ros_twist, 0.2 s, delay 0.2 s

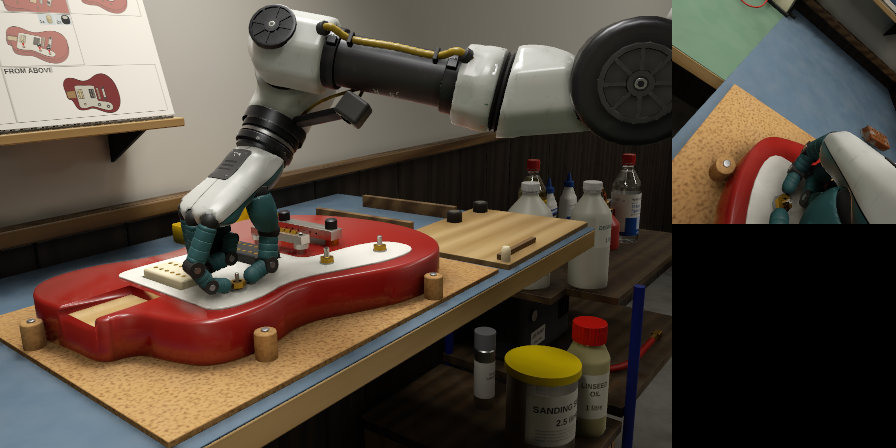R 613 -160 52, -1 0 -100, 50 87 -1, 7, tips 19 31 106, 18 63 109, 7 44 70, -10 41 62, -22 41 57. Base. Camera 343 369 258, 29 -93 -24, -96 -29 -4

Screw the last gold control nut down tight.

twist: {linear: {x: 0.000, y: 0.000, z: 0.000}, angular: {x: 0.00, y: 0.00, z: 0.00}}
gripper: {position: 0.002}
thumb: {thumb_x: -0.012, thumb_y: 0.011, thumb_z: 0.000}
index: {index_x: 0.010, index_y: -0.017, index_z: -0.004}
middle: {middle_x: 0.000, middle_y: 0.000, middle_z: 0.000}
ring: {ring_x: 0.000, ring_y: 0.000, ring_z: 0.000}
little: {little_x: 0.000, little_y: 0.000, little_z: 0.000}
cmd_vel: {linear: {x: 0.000, y: 0.000}, angular: {z: 0.00}}
